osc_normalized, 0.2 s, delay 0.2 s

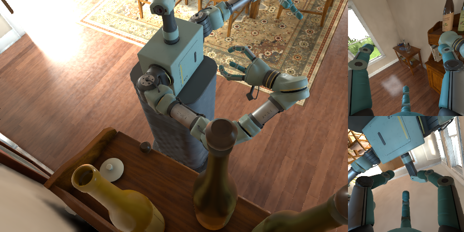R 315 -63 1410, -97 20 -13, -22 -53 82, 58, tips 0 -37 147, 32 18 146, -32 18 146. L 454 194 1521, 87 -48 -10, -45 -87 21, 142, tips 0 82 147, 71 -41 147, -71 -41 147. Camera 537 -654 2057, -36 40 -84, 85 52 -11

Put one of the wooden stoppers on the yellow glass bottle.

[-0.072, -0.125, 0.026, 0.354, 0.037, 0.146, 0.18, 0.000, 0.000, 0.000, 0.000, 0.000, 0.000, 0.000, 0.000, 0.000, 0.000, 0.000, 0.000, 0.000, 0.000, 0.000, -1.00, 0.000, 0.000, 0.000, 0.000, 0.000, 0.000, 0.000, 0.000, 0.000]
